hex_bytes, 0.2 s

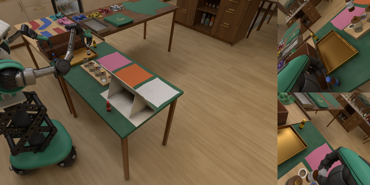R -419 747 1344, -1 100 -2, 47 2 88, 12, tips 15 33 125, 23 58 125, 6 61 125, -10 43 56, -22 42 51. L -776 800 1373, -1 100 1, -75 0 -67, 41, tips 15 -19 124, 21 -75 125, 4 -75 125, -12 -76 122, -27 -78 110. Base. Camera 1792, 1 69 72, 100 -2 0

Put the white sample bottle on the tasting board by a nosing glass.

84B92391A8018017DAFFF80080080080080080080080080080080080080080080080080080080080080090E800800800800800800800800800800800800800800800800800800
